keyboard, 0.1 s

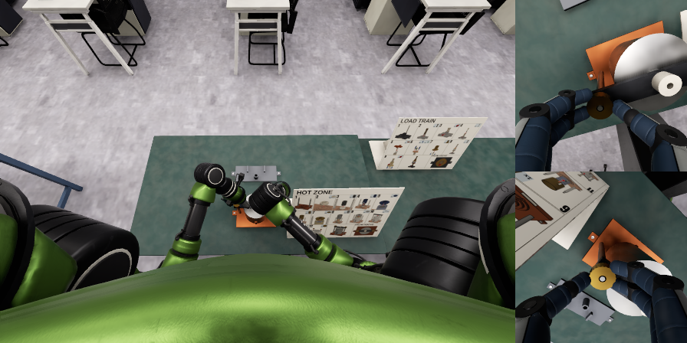R 72 776 210, -1 100 0, -73 -1 -68, 22, tips 0 -20 144, 12 18 146, -12 19 146. L -84 777 208, 0 100 0, 91 1 -41, 22, tips 0 21 145, 12 -18 146, -12 -19 146. Base. Head 0 66. Camera 968, 0 91 41, 100 0 0

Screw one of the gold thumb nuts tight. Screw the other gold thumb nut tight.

R> q5 z2 thumb 0 -2 0 index 0 1 0 middle 0 1 0 L> q5 z3 thumb 0 2 0 index 0 -2 0 middle 0 -2 0
